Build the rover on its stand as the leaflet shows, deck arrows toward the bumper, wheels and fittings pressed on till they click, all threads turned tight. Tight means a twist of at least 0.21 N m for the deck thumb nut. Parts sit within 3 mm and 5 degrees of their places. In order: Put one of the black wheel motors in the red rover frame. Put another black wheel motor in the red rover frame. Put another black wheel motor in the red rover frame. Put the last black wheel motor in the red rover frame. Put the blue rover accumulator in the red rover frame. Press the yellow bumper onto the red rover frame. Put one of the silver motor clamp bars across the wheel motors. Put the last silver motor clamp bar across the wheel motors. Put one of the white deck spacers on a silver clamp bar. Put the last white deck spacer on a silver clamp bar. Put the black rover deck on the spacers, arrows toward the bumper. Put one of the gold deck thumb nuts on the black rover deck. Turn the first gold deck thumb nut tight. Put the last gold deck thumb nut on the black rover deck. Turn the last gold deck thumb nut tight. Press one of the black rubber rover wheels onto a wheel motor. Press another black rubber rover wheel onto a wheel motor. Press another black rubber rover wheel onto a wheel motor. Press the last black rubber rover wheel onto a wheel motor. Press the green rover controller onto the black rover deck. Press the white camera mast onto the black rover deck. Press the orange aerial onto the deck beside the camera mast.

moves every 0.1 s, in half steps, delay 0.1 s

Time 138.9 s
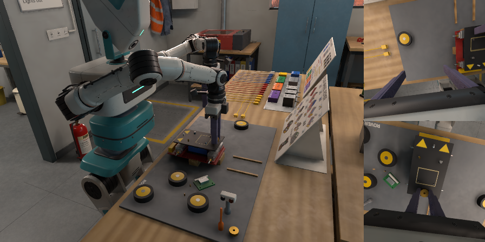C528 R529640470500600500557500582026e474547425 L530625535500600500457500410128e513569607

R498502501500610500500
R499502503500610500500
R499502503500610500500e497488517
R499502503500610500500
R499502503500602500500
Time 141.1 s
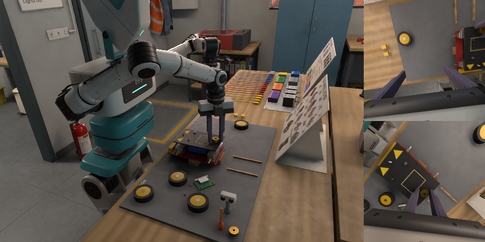C528 R529640470500600500594500535033e474547426 L530625535500600500457500410128e513569607

R500500500500396500500
R500500500500396500500
R500500500500394500500
R500500500500394500500e503516488
R500500500500396500500
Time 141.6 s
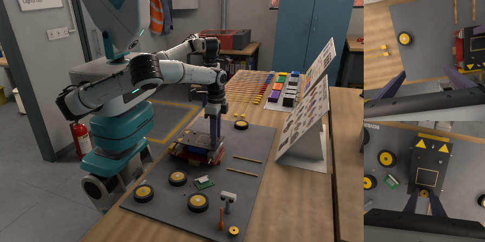C528 R529640470500600500521500598033e475553421 L530625535500600500457500410128e513569607

R500500500500396500500
R500502500500394500500
R500500500500394500500
R500500500500396500500
R500500500500396500500
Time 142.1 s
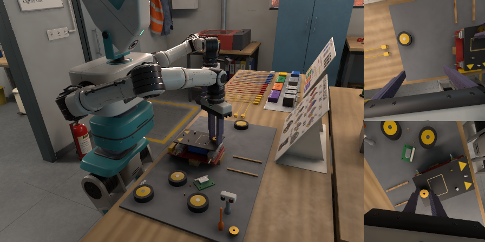C528 R529640470500600500429500571033e476559418 L530625535500600500457500410128e513569607

R500502500500394500500e503512496
R500502500500394500500
R500500500500396500500
R500500500500396500500
R500500500500394500500
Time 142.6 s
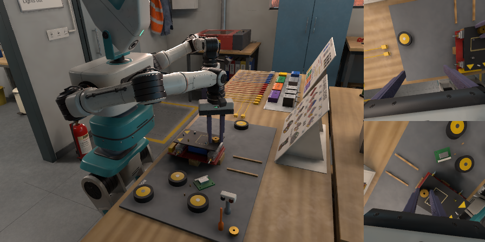C528 R529640470500600500402500480033e477563416 L530625535500600500457500410128e513569607

R500500500498394501500
R500500500498394501500
R500500500500396500500
R502500499500396500500e501508497
R500500500500394500500
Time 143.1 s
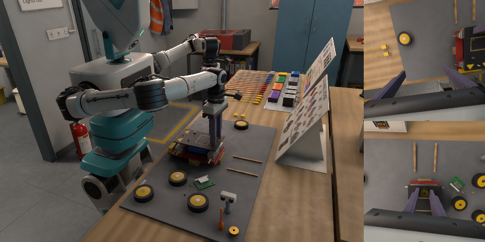C528 R529640470500600500464500407033e478567415 L530625535500600500457500410128e513569607

R500500500500394500500
R500500500500402500500
R498500501500440500500
R500500500500478500500
hold
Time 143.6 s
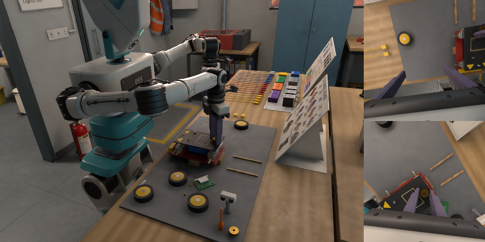C528 R529640470500600500540500408033e478569414 L530625535500600500457500410128e513569607

R500500500498500501483
hold
hold
hold
hold
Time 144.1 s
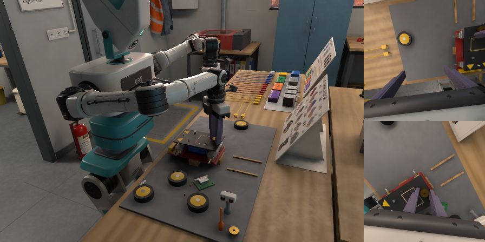C528 R529640470500600499540500408026e478569415 L530625535500600500457500410128e513569607

hold
R500500500502508499500
R500500500502548499500
R500500500500588500500e500488504
R500500500500606500500
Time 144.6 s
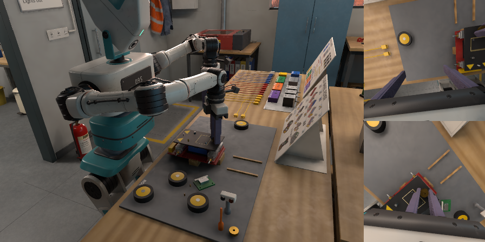C528 R529640470500600500507500400026e478568415 L530625535500600500457500410128e513569607

R500500500500610500500
R500500500500610500500
R500500500500610500500e497482504
R500500500500610500500
R500500500500610500500
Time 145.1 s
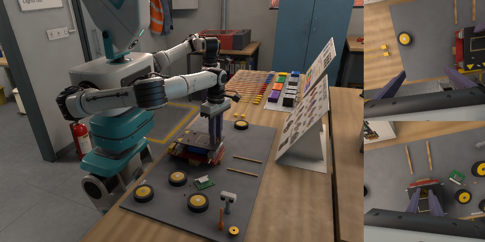C528 R529640470500600500417500444026e477564416 L530625535500600500457500410128e513569607

R500500500500610500500
R500500500500610500500
R500500500500610500500
R500500500500610500500e495478509
R500500500500610500500
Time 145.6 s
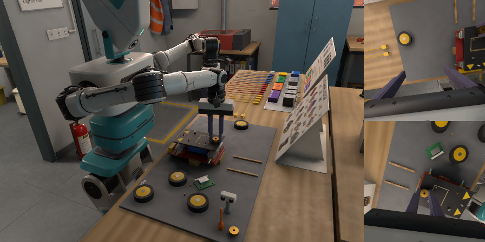C528 R529640470500600500410500543026e477560418 L530625535500600500457500410128e513569607

R500500500500610500500
R500500500500610500500
R500500500500610500500
R500500500500610500500
R500500500500610500500e493472514
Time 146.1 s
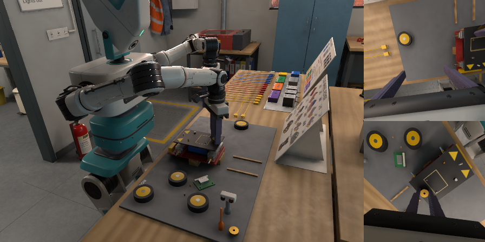C528 R529640470500600500492500600026e476555420 L530625535500600500457500410128e513569607

R498500501500610500500
R498500501500610500500
R498500501500610500500
R500498500500610500500
R500498500500610500500
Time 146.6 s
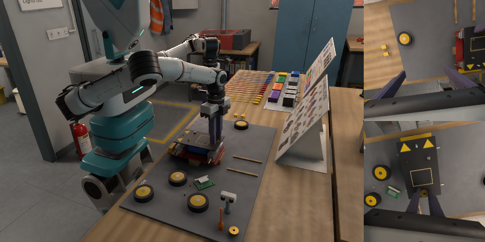C528 R529640470500600500582500557025e474548424 L530625535500600500457500410128e513569607

R500498500500610500500
R500498500500610500500
R500498500500610500500
R500498500500610500500
R500498500500602500500e492476535
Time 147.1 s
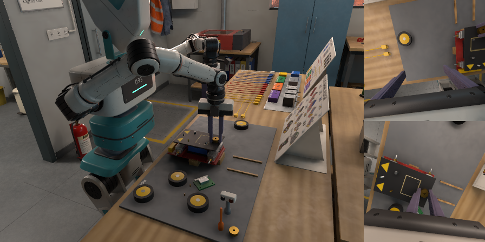C528 R529641470500600500591500458025e472542431 L530625535500600500457500410128e513569607

R500498500500564500500
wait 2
R500498500500500500500
hold
R500498500500500500510
R500498500500500500509
hold
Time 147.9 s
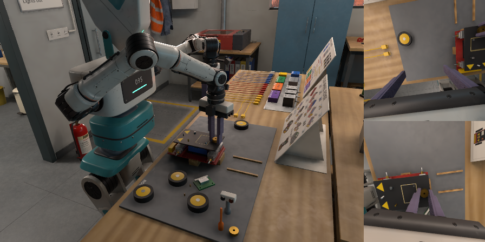C528 R529641470500600500575500434025e471540434 L530625535500600500457500410128e513569607

hold
R500500500500492500500
R500500500500454500500
R497502499499412503500
R497502499498394501500
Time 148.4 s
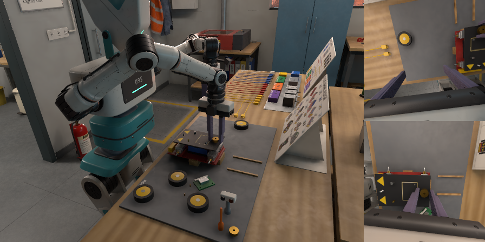C528 R529640470500600500593500463034e472542431 L530625535500600500457500410128e513569607

R500500500500392500500
R501500502500390500500
R501500502500390500500
R500500500500392500500
R500500500500392500500
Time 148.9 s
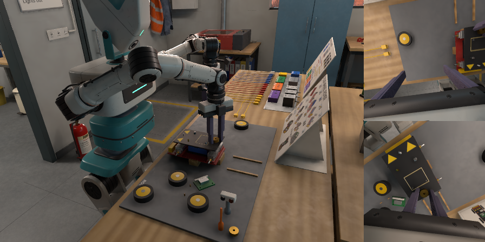C528 R529640470500600500579500561034e474549424 L530625535500600500457500410128e513569607

R500500500500390500500
R500500500500390500500
R500500500500390500500e505518487
R500500500500390500500
R500502500501392502500
